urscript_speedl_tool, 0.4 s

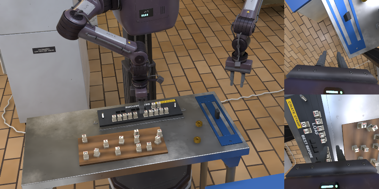R -47 1036 1448, 0 100 0, 9 0 -100, 28. L 389 999 1564, 0 100 0, -92 0 38, 34. Base. Camera 1118, -2 55 83, 100 4 0

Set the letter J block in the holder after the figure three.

speedl(in_tool([-0.160, 0.223, 0.003, 0.00, -0.01, 0.27]), a=5) # right
rq_move(190) # right
speedl(in_tool([0.001, 0.002, -0.001, 0.00, 0.00, 0.00]), a=5) # left
rq_move(176) # left
set_base([0.000, 0.000, 0.000])
